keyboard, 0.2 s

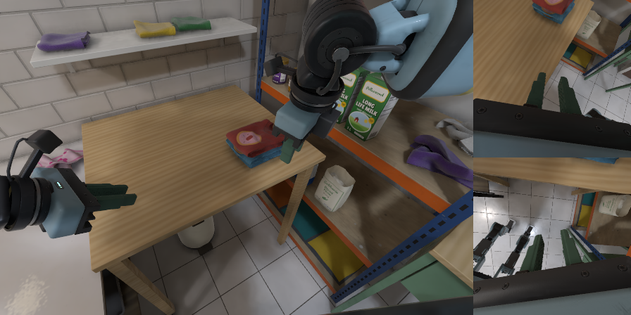R 106 270 294, -2 99 15, 65 -10 76, 28. L -213 325 229, 47 68 56, 76 1 -65, 22. Base. Head -6 45. Camera 1393, 0 70 71, 100 0 0

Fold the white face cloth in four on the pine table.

B -25 11 -3.7
